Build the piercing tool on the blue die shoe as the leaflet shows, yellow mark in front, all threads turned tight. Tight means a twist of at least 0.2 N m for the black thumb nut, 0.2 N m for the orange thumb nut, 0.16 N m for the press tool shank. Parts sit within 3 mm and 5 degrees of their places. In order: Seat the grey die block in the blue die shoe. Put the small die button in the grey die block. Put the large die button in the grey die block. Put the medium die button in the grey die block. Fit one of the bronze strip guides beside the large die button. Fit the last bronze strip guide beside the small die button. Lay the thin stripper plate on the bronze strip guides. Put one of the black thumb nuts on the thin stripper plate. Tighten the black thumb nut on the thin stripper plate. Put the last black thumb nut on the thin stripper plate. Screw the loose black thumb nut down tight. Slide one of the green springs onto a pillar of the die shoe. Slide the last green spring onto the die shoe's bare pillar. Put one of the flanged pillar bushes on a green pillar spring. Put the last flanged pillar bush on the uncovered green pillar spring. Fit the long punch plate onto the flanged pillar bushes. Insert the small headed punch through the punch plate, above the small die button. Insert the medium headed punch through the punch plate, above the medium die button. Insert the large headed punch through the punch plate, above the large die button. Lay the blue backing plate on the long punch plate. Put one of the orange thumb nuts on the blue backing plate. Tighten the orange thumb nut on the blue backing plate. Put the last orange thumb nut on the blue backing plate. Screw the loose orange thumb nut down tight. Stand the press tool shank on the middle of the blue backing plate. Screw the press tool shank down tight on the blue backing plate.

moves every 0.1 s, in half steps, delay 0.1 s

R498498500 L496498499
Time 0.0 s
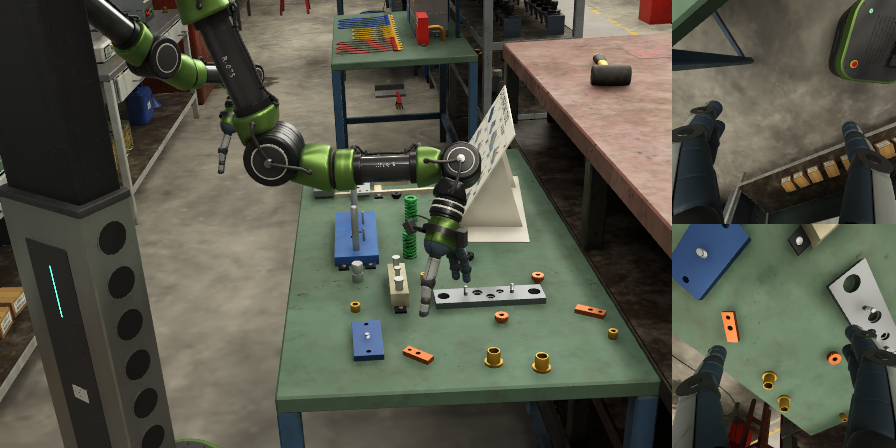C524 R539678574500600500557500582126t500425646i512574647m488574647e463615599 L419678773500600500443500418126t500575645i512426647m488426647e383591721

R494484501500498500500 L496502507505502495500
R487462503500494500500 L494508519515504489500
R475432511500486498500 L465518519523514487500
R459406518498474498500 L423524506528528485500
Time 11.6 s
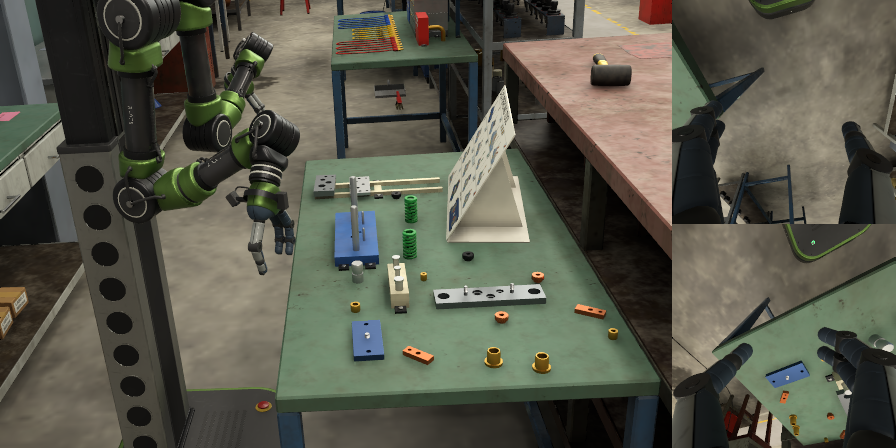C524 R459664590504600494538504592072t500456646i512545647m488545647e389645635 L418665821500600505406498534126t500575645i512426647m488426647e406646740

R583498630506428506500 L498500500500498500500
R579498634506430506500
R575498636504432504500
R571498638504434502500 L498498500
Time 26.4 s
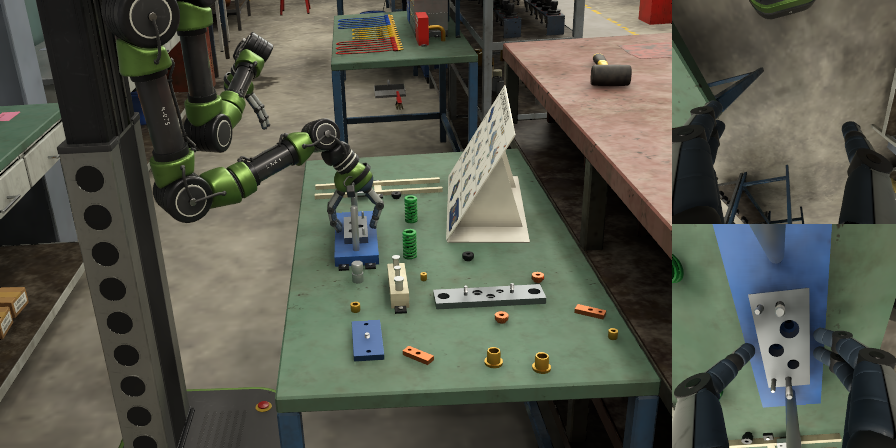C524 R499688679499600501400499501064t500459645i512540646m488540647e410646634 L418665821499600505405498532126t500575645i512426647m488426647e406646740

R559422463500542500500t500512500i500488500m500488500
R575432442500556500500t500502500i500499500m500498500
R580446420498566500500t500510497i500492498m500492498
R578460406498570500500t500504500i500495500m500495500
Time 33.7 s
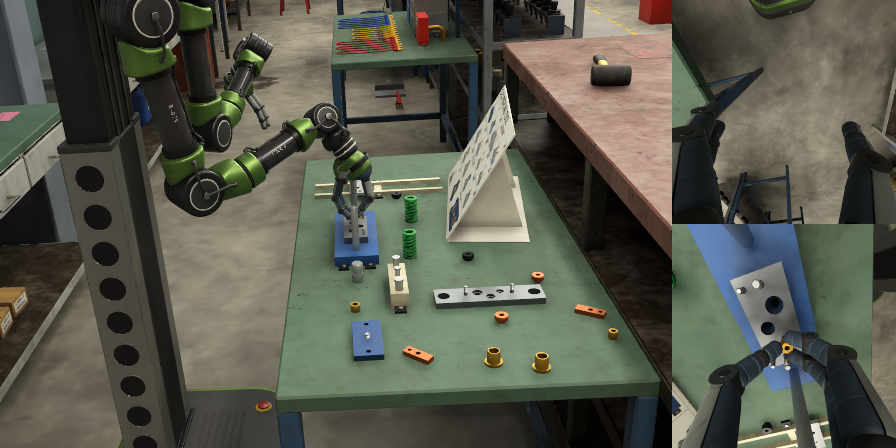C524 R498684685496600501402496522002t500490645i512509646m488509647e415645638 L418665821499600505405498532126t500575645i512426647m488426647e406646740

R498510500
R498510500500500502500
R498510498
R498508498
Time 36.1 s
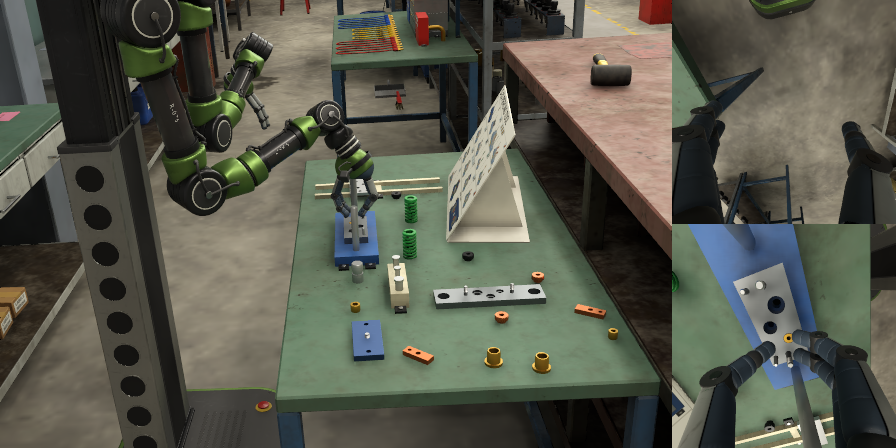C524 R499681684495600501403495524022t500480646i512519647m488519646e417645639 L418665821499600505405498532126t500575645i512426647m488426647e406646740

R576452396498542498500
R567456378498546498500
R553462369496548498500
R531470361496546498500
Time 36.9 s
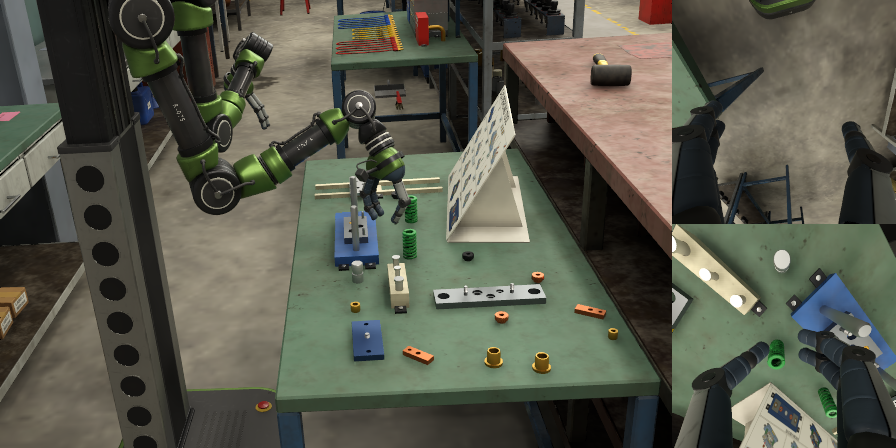C524 R516670647497600501424497565032t500475646i512524647m488523646e425643635 L418665821499600505405498532126t500575645i512426647m488426647e406646740

R449534363496528498500
R443542369496526498500
R439548373496524498500
R439552383498522496500
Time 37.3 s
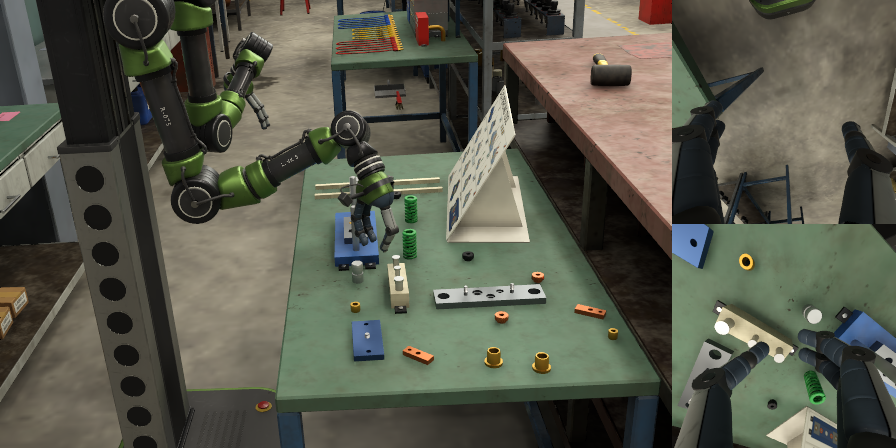C524 R508675620498600501439498580032t500475646i512524647m488523646e416645630 L418665821499600505405498532126t500575645i512426647m488426647e406646740

R444554397498520496500
R456552425498514498500
R471544453
R483528476498504500500
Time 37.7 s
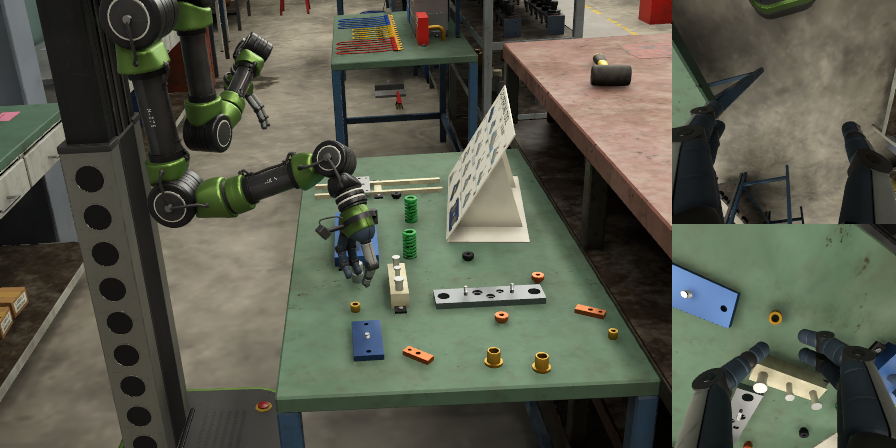C524 R500683604500600501449499586032t500475646i512524647m488523646e407646629 L418665821499600505405498532126t500575645i512426647m488426647e406646740

hold
R496504496
hold
hold
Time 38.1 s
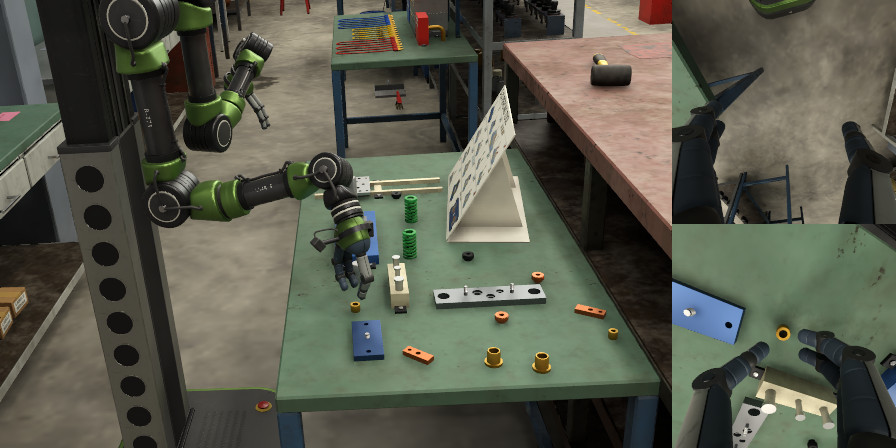C524 R497688599500600500451500587032t500475646i512524647m488523646e405646630 L418665821499600505405498532126t500575645i512426647m488426647e406646740

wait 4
R498500502
hold
hold
hold
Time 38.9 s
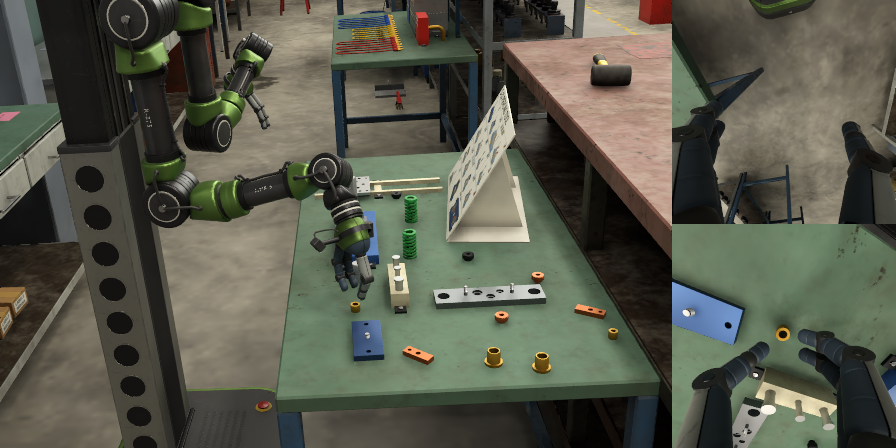C524 R497688600500600500451500587032t500475646i512524647m488523646e405646630 L418665821499600506405498532126t500575645i512426647m488426647e406646740

R496516496
R494532494
R494542494
R496540496
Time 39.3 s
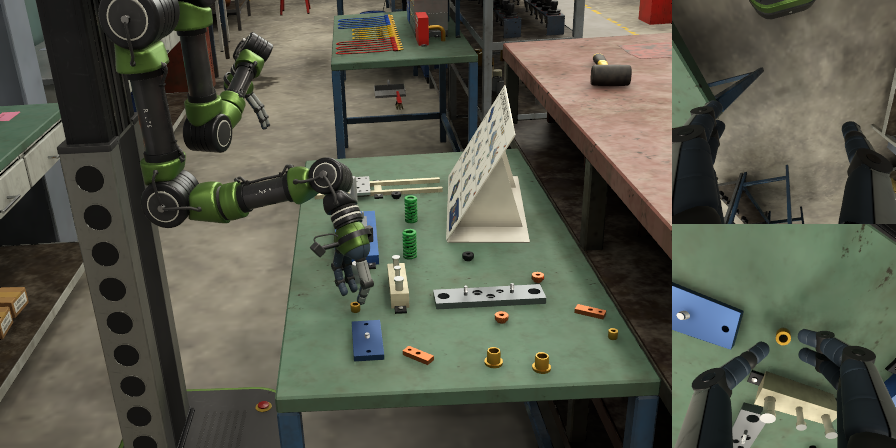C524 R497691599500600500451500587032t500475646i512524647m488523646e404646630 L418665821499600505405498532126t500575645i512426647m488426647e406646740

R498528498
hold
R498504500
hold
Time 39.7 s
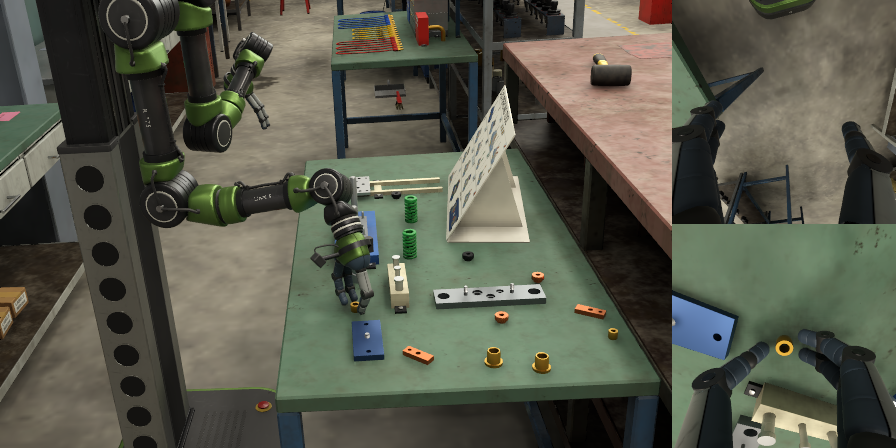C524 R497696599500600500451500587032t500475646i512524647m488523646e404646630 L418665821499600506405498532126t500575645i512426647m488426647e406646740

Rt500505500i500495500m500496500
hold
Rt500506500i500495500m500495500
Rt500506500i500495500m500495500
Rt500506500i500495500m500495500
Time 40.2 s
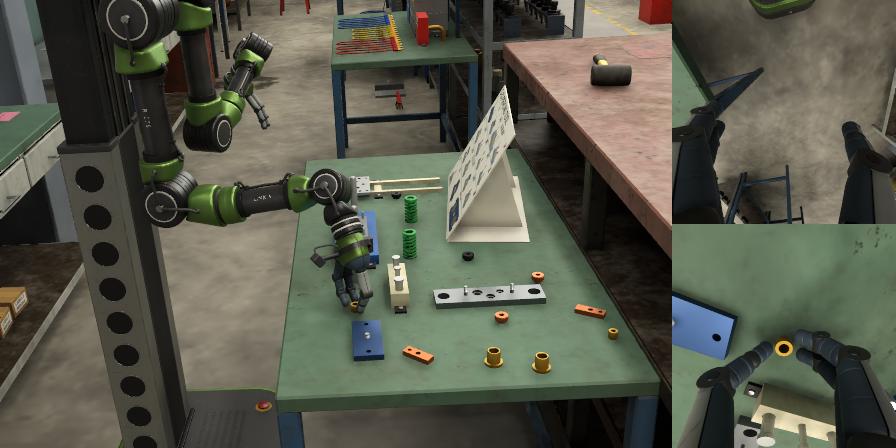C524 R497696599500600500451500587023t500480646i512519647m488520646e403646630 L418665821499600506405498532126t500575645i512426647m488426647e406646740

Rt500506500i500495500m500495500
Rt500506500i500494500m500495500
Rt500501500i500494500m500501500
Rt500504498i500498499m500498499
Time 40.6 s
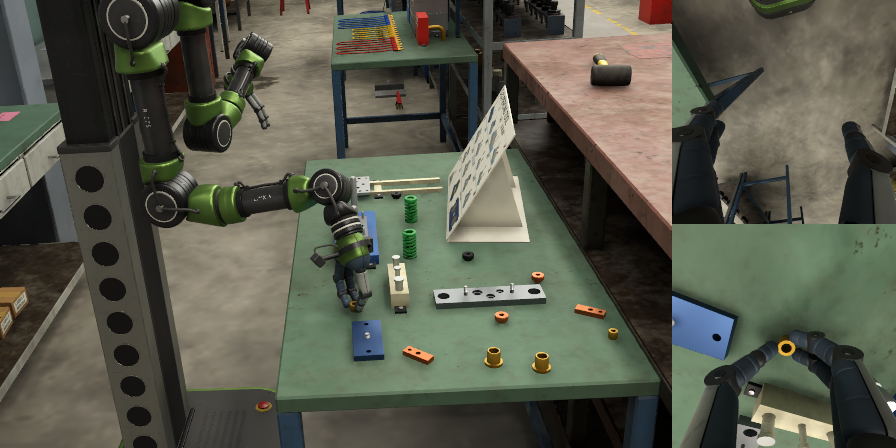C524 R497696599500600500451500587013t500485646i512514647m488515647e403646630 L418665821499600505405498532126t500575645i512426647m488426647e406646740

Rt500507497i500496498m500495498
Rt500506498i500497498m500496499
Rt500505498
Ri500496498
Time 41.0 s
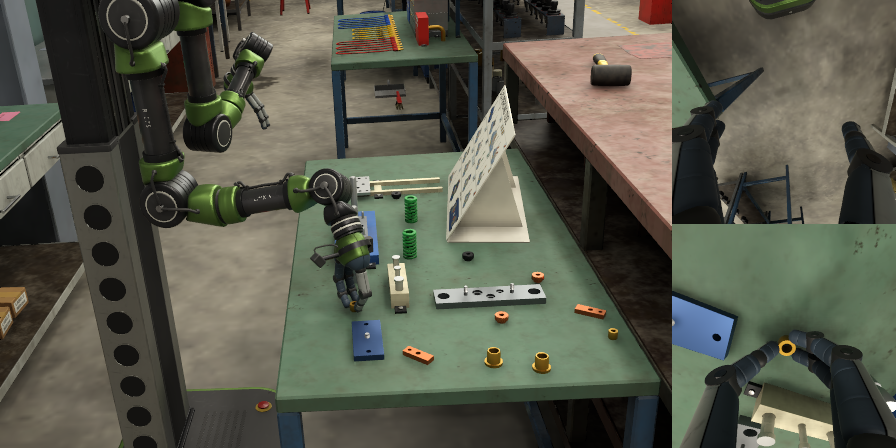C524 R497696599500600500451500587012t500486646i512514647m488515647e403646630 L418665821499600505405498532126t500575645i512426647m488426647e406646740

hold
hold
R498478502
R502456512500496500500
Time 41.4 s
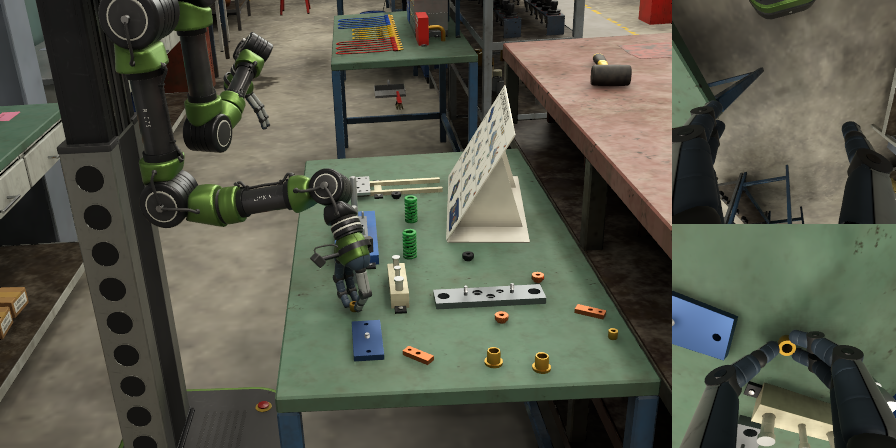C524 R497696599500600500451500587012t500487645i512514647m488516647e403646630 L418665821499600505405498532126t500575645i512426647m488426647e406646740

R513434538500488500500
R526426567500480500500
R538422593500476502500
R547424609502474502500m500495498
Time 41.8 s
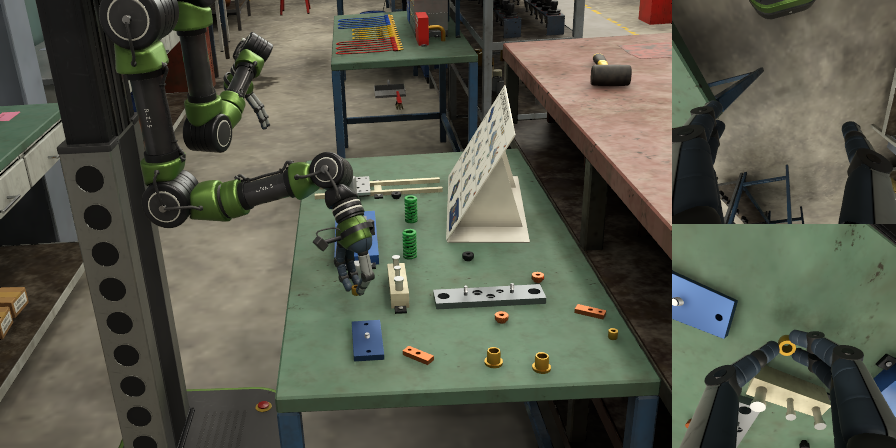C524 R499687604500600500446500584012t500487645i512514647m488516647e405646630 L418665821499600506405498532126t500575645i512426647m488426647e406646740

R551428617502474502500t500505498i500495498
R551434623502474502500m500494498
R549440627502474502500t500506498i500494498
R545446631502474502500
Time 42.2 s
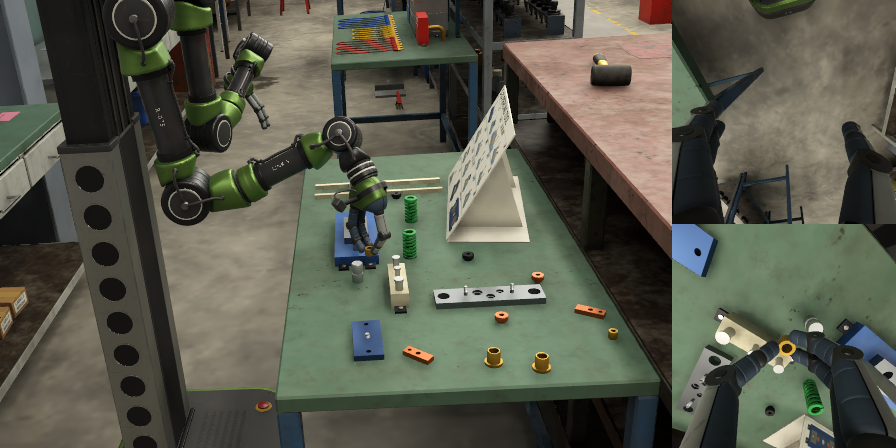C524 R507675624499600499434500575011t500486645i512514646m488515646e414645631 L418665821499600506405498532126t500575645i512426647m488426647e406646740

R535454637502472502500
R523462641502470502500i500495498
R501474642502464502500
R479490639502458502500
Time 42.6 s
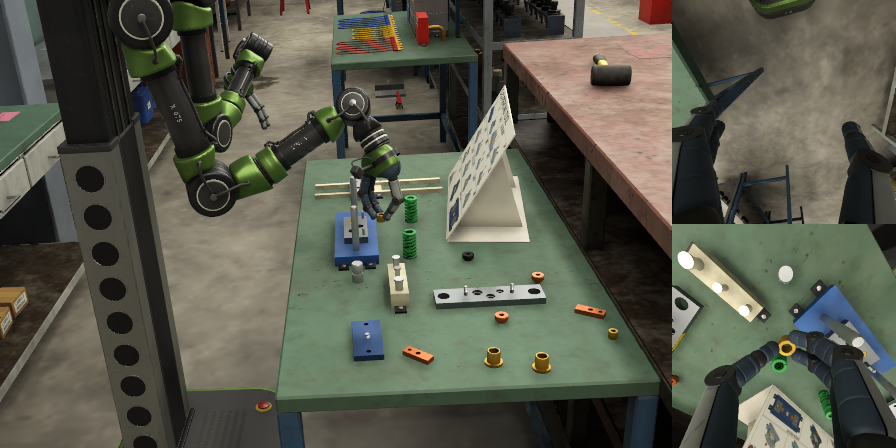C524 R514666647498600499423499563011t500486645i512514646m488515646e425643636 L418665821499600506405498532126t500575645i512426647m488426647e406646740

R447516621504450502500
R422542598504446502500
R416570564504450502500
R423586536504460500500
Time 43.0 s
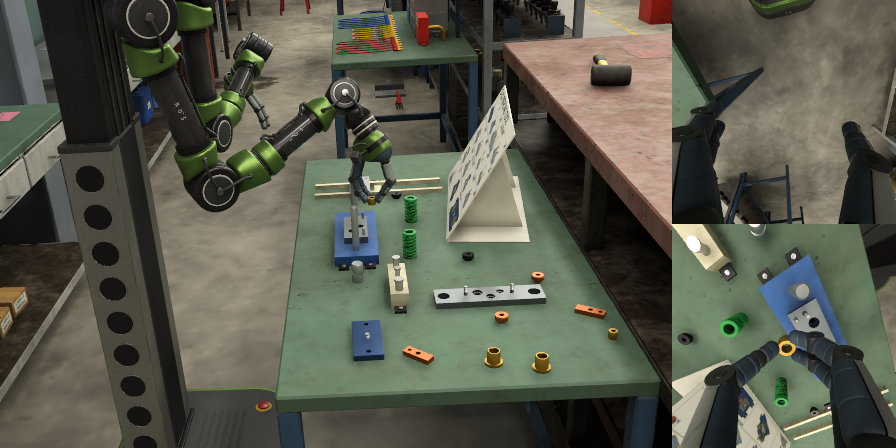C524 R508668669497600499408497540011t500486645i512514646m488515646e422644639 L418665821499600505405498532126t500575645i512426647m488426647e406646740

R448582513504476500500
R470566503502488500500
R488540500
hold
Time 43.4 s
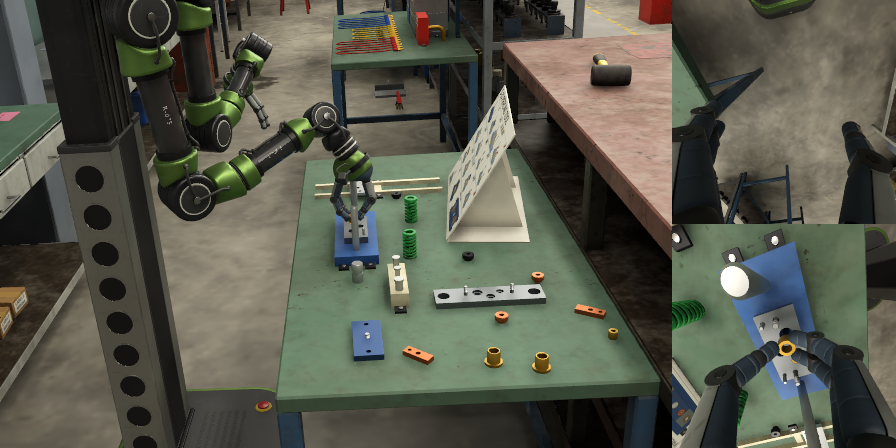C524 R498680674496600500403497523011t500486645i512514646m488515646e411646634 L418665821499600505405498532126t500575645i512426647m488426647e406646740

R498506498
hold
hold
R498498498
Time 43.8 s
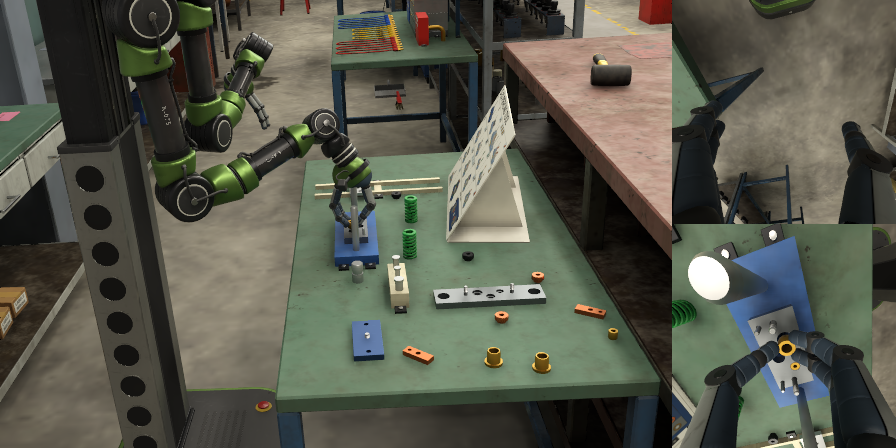C524 R497684674496600500402496522011t500486645i512514646m488515646e410646634 L418665821499600505405498532126t500575645i512426647m488426647e406646740

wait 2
R500500498
R500504498502500500500
R500508498
R498510498
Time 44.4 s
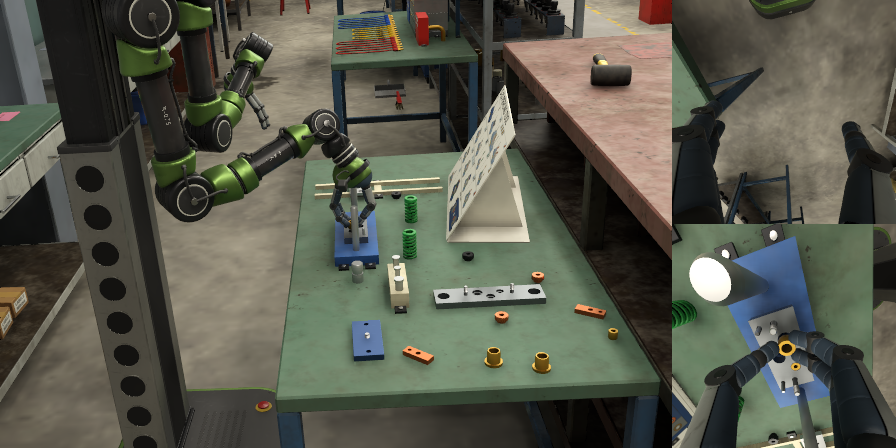C524 R498684674496600500403496522011t500486645i512514646m488515646e410646634 L418665821499600505405498532126t500575645i512426647m488426647e406646740

R498510500
R498508500
R498506500
R498504498
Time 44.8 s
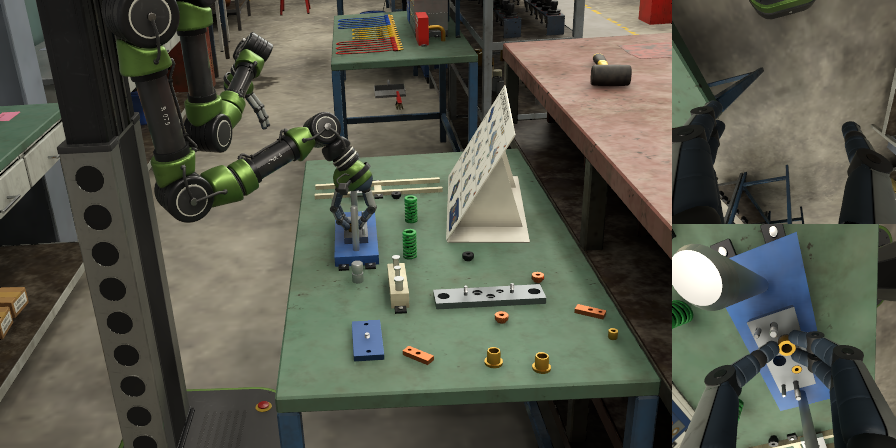C524 R498686674496600500403496522011t500486645i512514646m488515646e410646634 L418665821499600505405498532126t500575645i512426647m488426647e406646740

hold
hold
hold
hold
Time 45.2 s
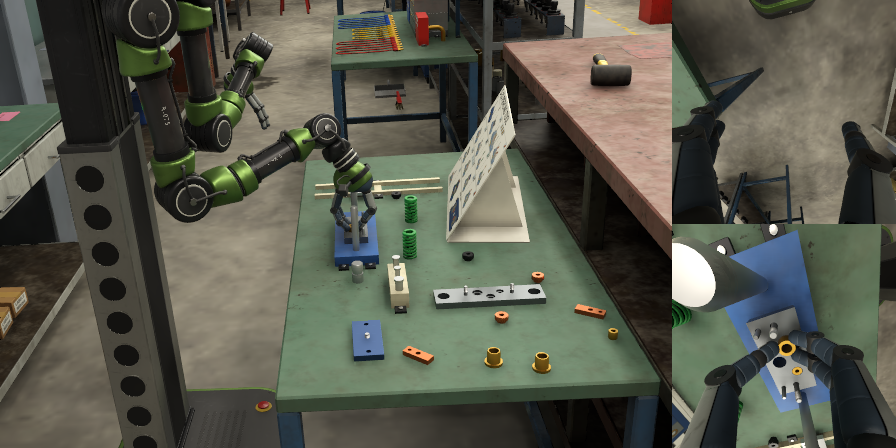C524 R498687674496600500403496522011t500486645i512514646m488515646e410646634 L418665821499600505405498532126t500575645i512426647m488426647e406646740

hold
hold
R496498496
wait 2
R498498498
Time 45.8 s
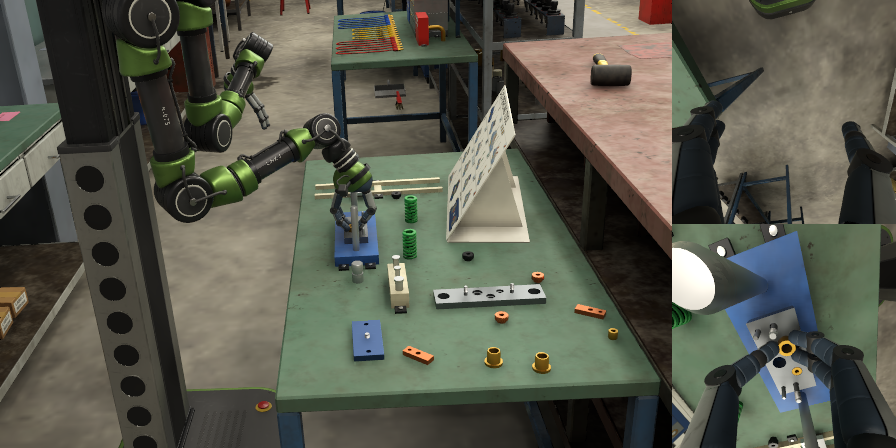C524 R498687674496600501403496522011t500486645i512514646m488515646e410646633 L418665821499600505405498532126t500575645i512426647m488426647e406646740

hold
hold
Rt500503499i500498499m500497499
Rt500499500i500499500m500499500
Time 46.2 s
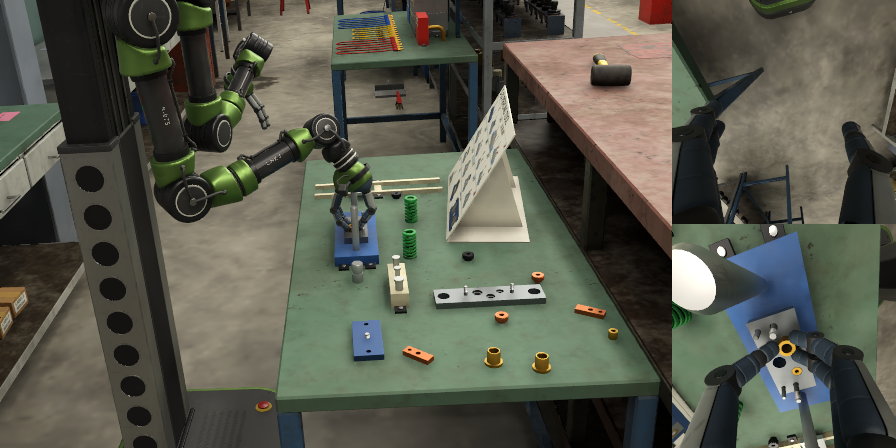C524 R498687674496600501403496522011t500486645i512514646m488515646e410646634 L418665821499600505405498532126t500575645i512426647m488426647e406646740

Rt500498500i500501500m500502500
Rt500497500i500503500m500503500
Rt500497500i500504500m500504500
Rt500497500i500504500m500504500
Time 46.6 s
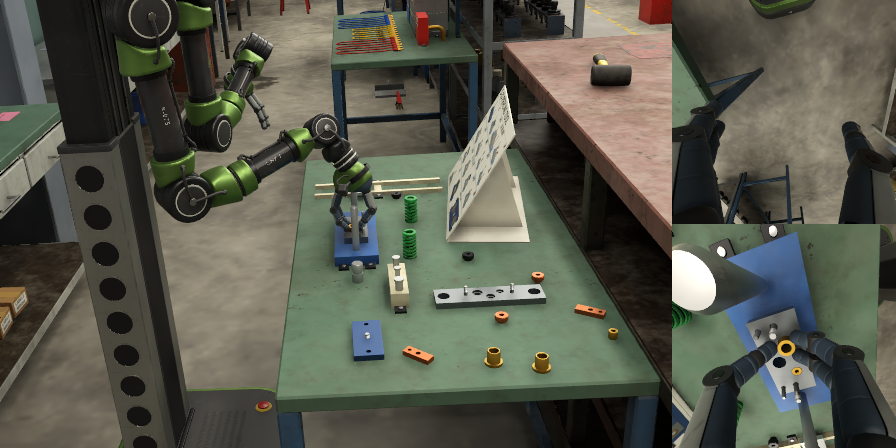C524 R498687673496600500403496522015t500484646i512515647m488517647e410646634 L418665821499600505405498532126t500575645i512426647m488426647e406646740

Rt500497500m500501500
hold
hold
hold
R498478498
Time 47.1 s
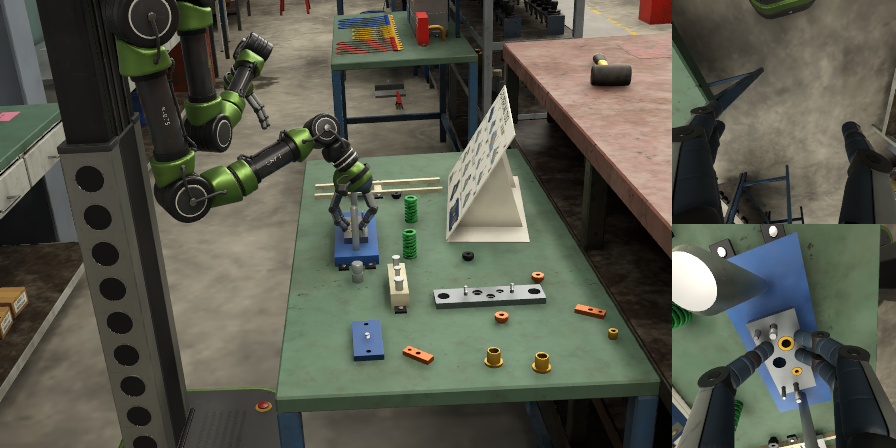C524 R498687673496600500403496522022t500480646i512519647m488519647e410646634 L418665821499600505405498532126t500575645i512426647m488426647e406646740

R504454496t500497500i500503500m500503500
R526430489500502500500
R555422479500506500500
R589434462500512498500
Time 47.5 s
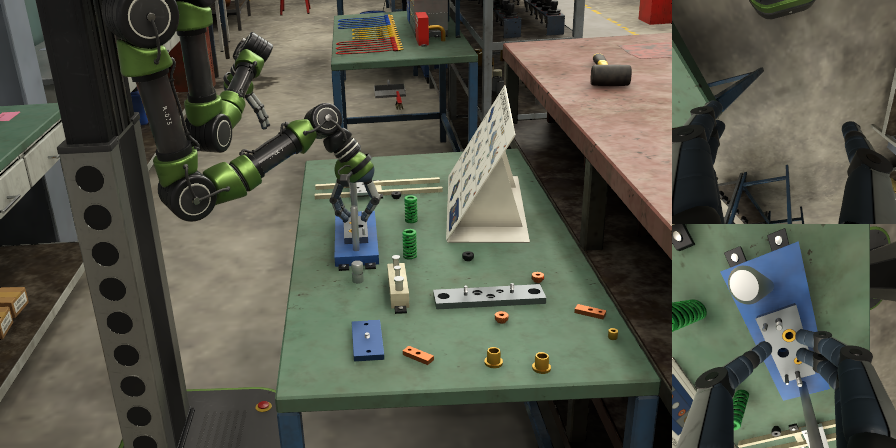C524 R500679673496600501403496523027t500478646i512521647m488521647e412646635 L418665821499600505405498532126t500575645i512426647m488426647e406646740

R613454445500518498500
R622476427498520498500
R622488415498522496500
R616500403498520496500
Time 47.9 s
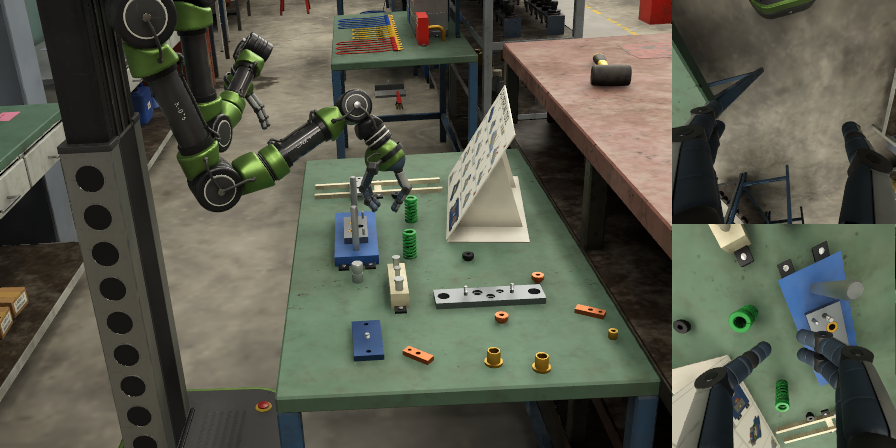C524 R519672663497600501405497532028t500477646i512522647m488522647e426643639 L418665821499600505405498532126t500575645i512426647m488426647e406646740

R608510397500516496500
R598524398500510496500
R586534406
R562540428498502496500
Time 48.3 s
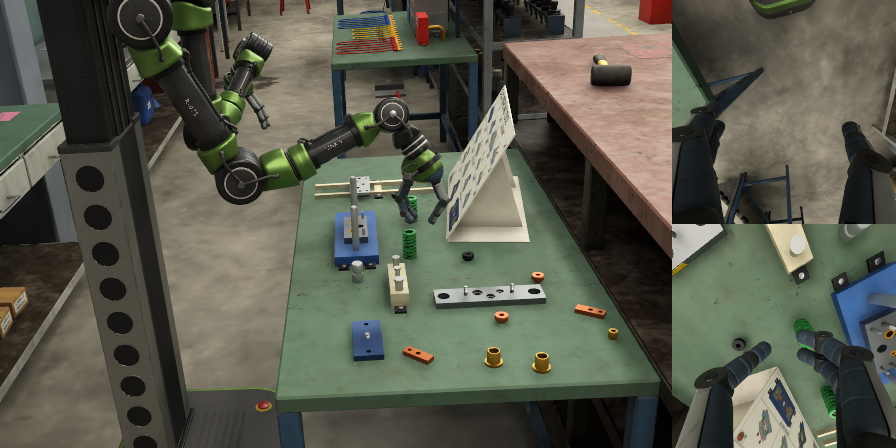C524 R538674647498600501409498540028t500477646i512522647m488522647e439639638 L418665821499600505405498532126t500575645i512426647m488426647e406646740

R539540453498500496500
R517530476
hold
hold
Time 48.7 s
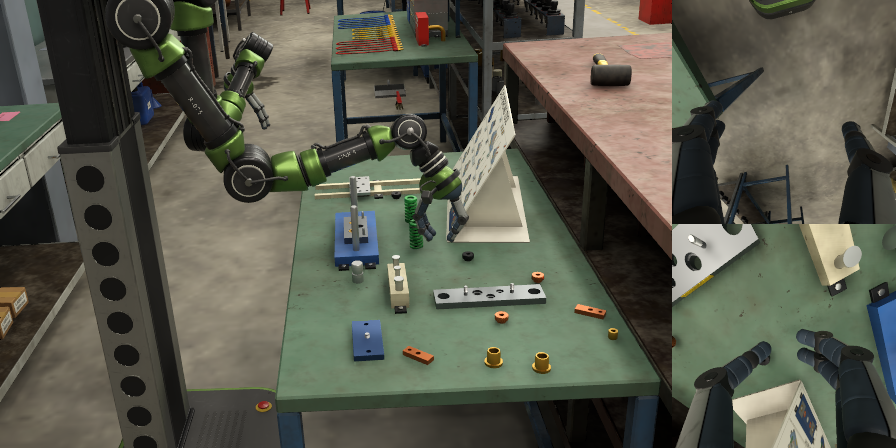C524 R545680639499600500409499541028t500477646i512522647m488522647e444637635 L418665821499600505405498532126t500575645i512426647m488426647e406646740

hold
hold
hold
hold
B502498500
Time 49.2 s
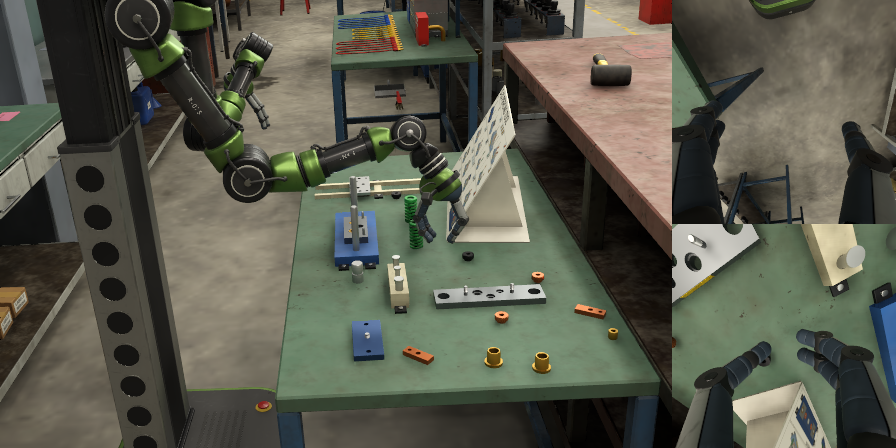C524 R545680639500600500409500541028t500477646i512522647m488522647e444637635 L418665821499600505405498532126t500575645i512426647m488426647e406646740

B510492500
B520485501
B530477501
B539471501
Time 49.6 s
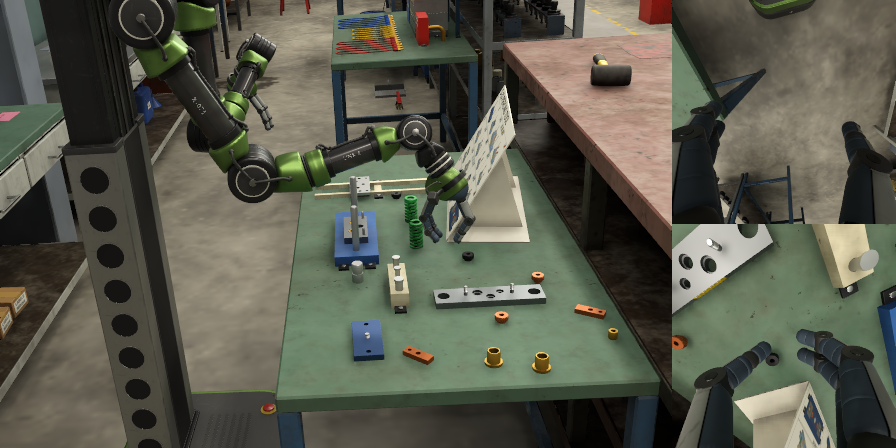C524 R550679635500600499409501540028t500477646i512522647m488522647e448637632 L422665817500600505405498532126t500575645i512426647m488426647e410646736

B545466502
B548463502
B549462502
B547464502
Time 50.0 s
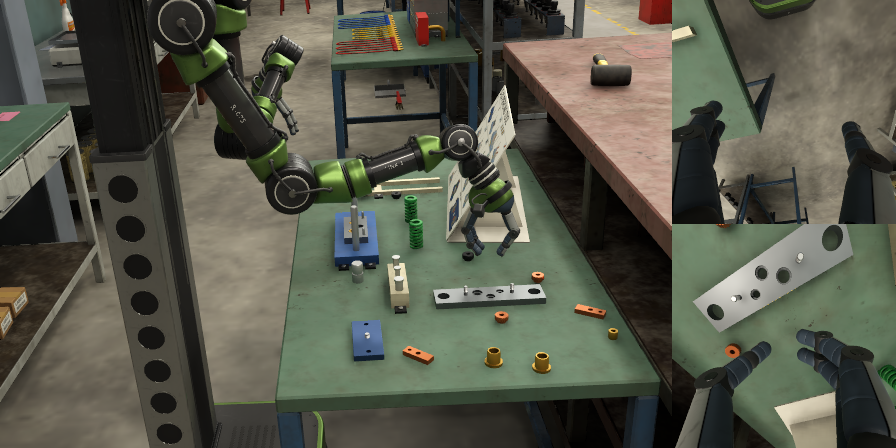C524 R571681619500600500408500540028t500477646i512522647m488522647e467637617 L443665801499600506405497532126t500575645i512426647m488426647e429646721

B543468501
B537472501
R496496502 B529478501
B519485501
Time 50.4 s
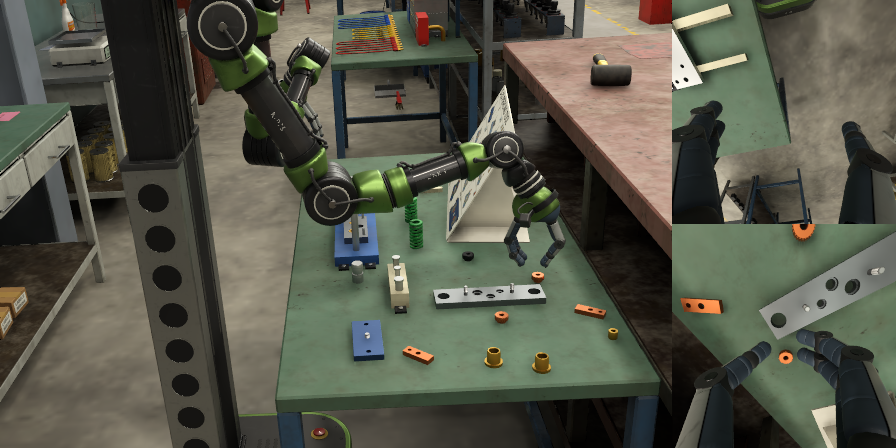C524 R588681607500600500408500540028t500477646i512522647m488522647e486637602 L459664788499600506405497531126t500575645i512426647m488426647e447646707

B508493500
hold
hold
hold
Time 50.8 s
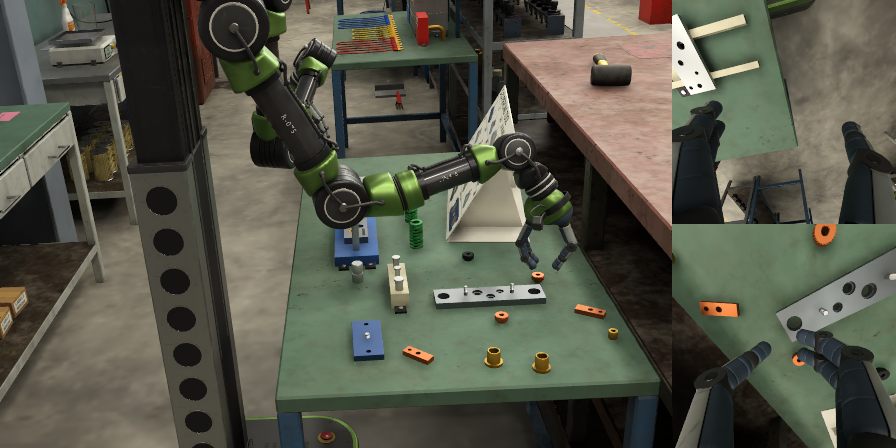C524 R592680603500600500408500540028t500477646i512522647m488522647e491637598 L463664784499600506405498531126t500575645i512426647m488426647e452646702

hold
hold
hold
hold
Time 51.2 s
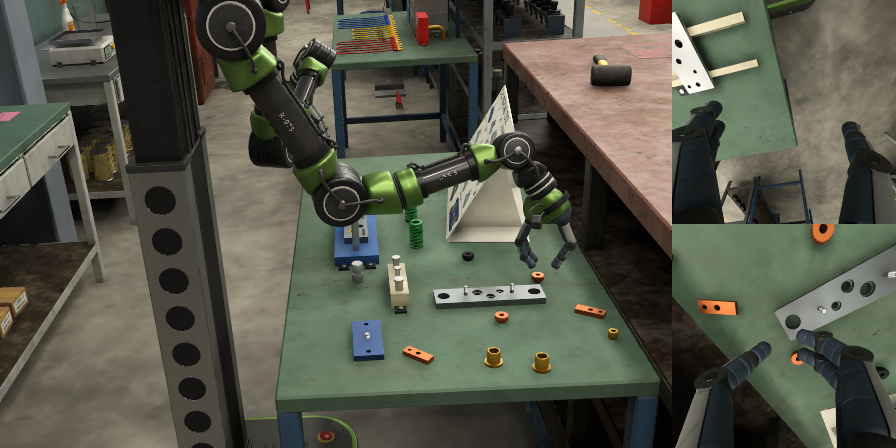C524 R593681603500600500408500540028t500477646i512522647m488522647e491637598 L463665784499600505405497531126t500575645i512426647m488426647e452646703

hold
hold
hold
hold
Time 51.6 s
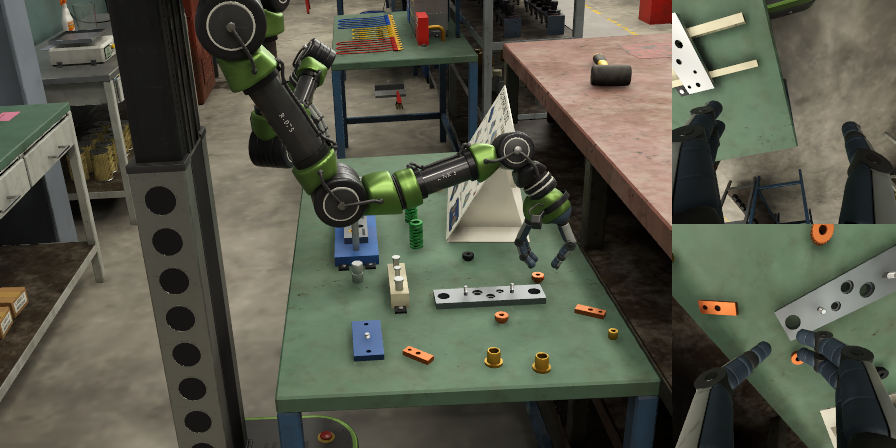C524 R592680603500600500408500540028t500477646i512522647m488522647e491637598 L463665784499600505405498531126t500575645i512426647m488426647e452646703

hold
R508496478500504500500
R519492454500510500500
R537498420500516500500
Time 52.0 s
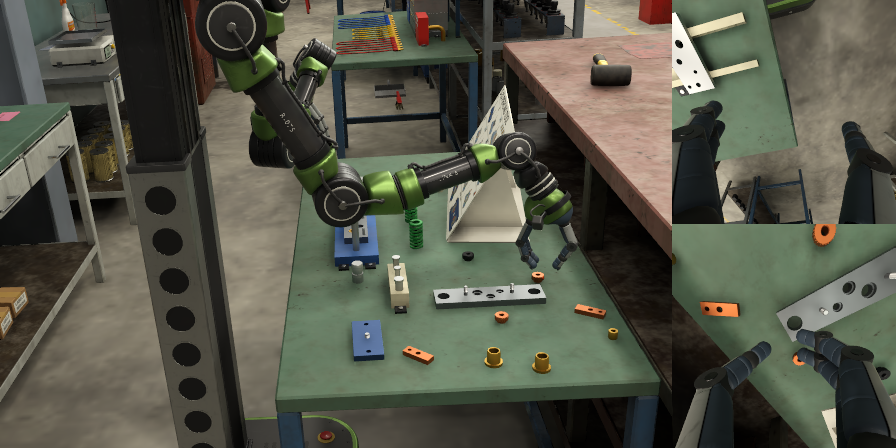C524 R593680602500600500409500541028t500477646i512522647m488522647e492637598 L463665784499600505405498531126t500575645i512426647m488426647e452646703

R553508395500518500500
R564516377500514500500
R570518371500510498500
R566520371
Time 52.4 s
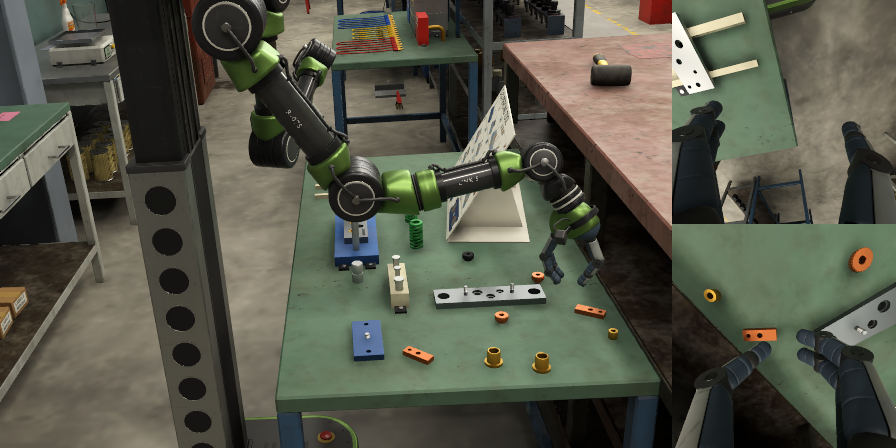C524 R601681587499600500412499548028t500477646i512522647m488522647e500632594 L463665784499600505405498531126t500575645i512426647m488426647e452646703

R559522381500504498500
R541526407
R523526438
R510520468
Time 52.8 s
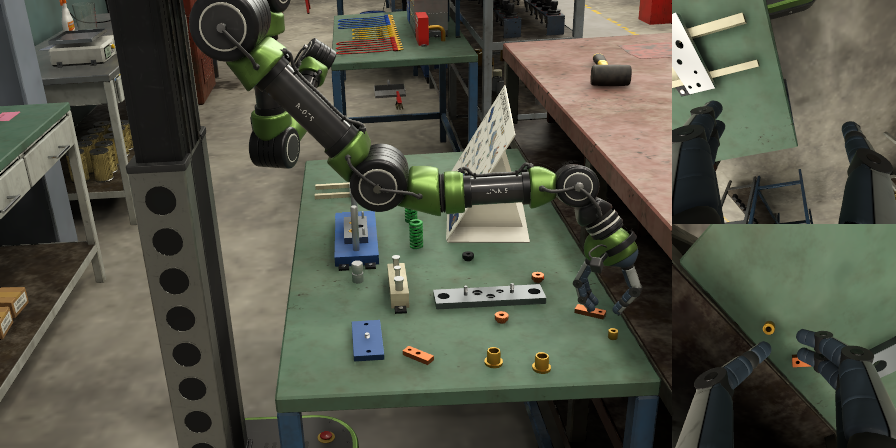C524 R612686565499600500414499551028t500477646i512522647m488522647e511624586 L463664784499600506405498531126t500575645i512426647m488426647e452646703

hold
hold
hold
hold
hold
